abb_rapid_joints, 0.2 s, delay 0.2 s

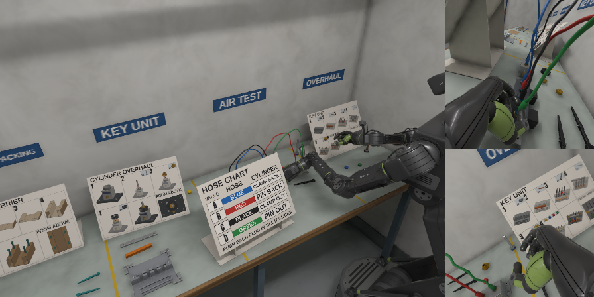R joints 42 27 -67 120 -12 -87 142, 515 -38 205, 65 57 -49, 65 -76 -2, 12, tips 17 28 107, 17 66 108, 6 44 74, -10 40 66, -21 39 60. L joints 40 9 -42 57 -33 -87 157, 645 281 61, 76 27 -59, 29 -96 -6, 0, tips 19 -34 107, 19 -57 107, 6 -42 65, -10 -42 57, -22 -42 52. Torso joints 472. Base. Camera -249 1278 1055, 69 -50 -52, -61 -79 -5
T_ROB_R: MoveAbsJ [42.2,27.5,-67.3,120.4,-12.1,-86.8,142.5], vmax, fine, tool0;
T_ROB_R: g_MoveTo 12.1;
T_ROB_R: Set_thumb [17.4,27.8,106.6];
T_ROB_R: Set_index [17.3,66.3,107.9];
T_ROB_R: Set_middle [6.2,43.7,73.7];
T_ROB_R: Set_ring [-10.0,40.0,65.9];
T_ROB_R: Set_little [-21.2,38.7,60.0];
T_ROB_L: MoveAbsJ [40.1,8.9,-41.6,56.9,-32.9,-87.2,156.8], vmax, fine, tool0;
T_ROB_L: g_MoveTo 0.1;
T_ROB_L: Set_thumb [19.3,-34.3,107.1];
T_ROB_L: Set_index [18.5,-57.2,106.9];
T_ROB_L: Set_middle [6.3,-41.6,64.9];
T_ROB_L: Set_ring [-10.0,-42.1,56.5];
T_ROB_L: Set_little [-21.8,-42.0,51.5];
Set_torso [472.2];
Set_base [0.0,0.0,0.0];

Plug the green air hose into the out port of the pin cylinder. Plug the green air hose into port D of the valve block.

T_ROB_R: MoveAbsJ [42.3,27.3,-67.3,120.0,-11.9,-86.6,142.4], vmax, fine, tool0;
T_ROB_R: g_MoveTo 11.9;
T_ROB_R: Set_thumb [17.7,28.2,106.6];
T_ROB_R: Set_index [17.7,66.1,108.0];
T_ROB_R: Set_middle [6.2,43.8,73.9];
T_ROB_R: Set_ring [-10.1,40.2,65.4];
T_ROB_R: Set_little [-20.9,38.6,60.1];
T_ROB_L: MoveAbsJ [40.3,8.2,-41.7,53.9,-33.2,-85.7,158.1], vmax, fine, tool0;
T_ROB_L: g_MoveTo 0.0;
T_ROB_L: Set_thumb [21.2,-57.5,91.7];
T_ROB_L: Set_index [23.5,-37.6,93.3];
T_ROB_L: Set_middle [6.3,-43.0,64.1];
T_ROB_L: Set_ring [-10.6,-42.6,56.2];
T_ROB_L: Set_little [-21.8,-42.1,50.5];
